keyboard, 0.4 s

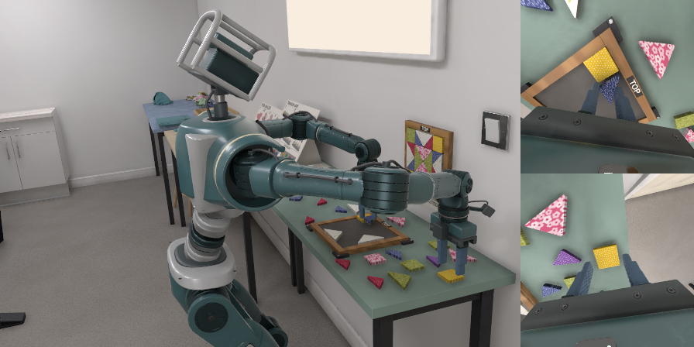R 423 589 1056, 0 100 0, 30 0 -95, 55. L 292 583 1387, 0 100 0, 87 0 -49, 28. Base. Camera 628, -2 29 96, 100 8 0

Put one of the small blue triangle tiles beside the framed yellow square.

R> f1 L> d1 f2 q1 x10
